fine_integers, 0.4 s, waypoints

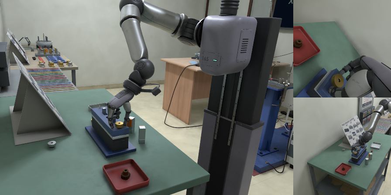R 494 -61 105, -1 0 -100, 99 -12 -1, 19, tips 13 17 104, 13 62 105, 5 37 62, -8 34 55. Base. Camera 886 547 436, -61 -73 -31, -78 63 5
49362,-6057,10496,-23487,-20760,41,1916,1291,1749,10408,1305,6187,10481,526,3663,6203,-823,3394,5520,0,0,0

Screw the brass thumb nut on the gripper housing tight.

49267,-6116,10522,-17047,-26340,-79,1941,1303,1816,10406,1235,6117,10572,534,3673,6195,-822,3393,5530,-2,-1,-1
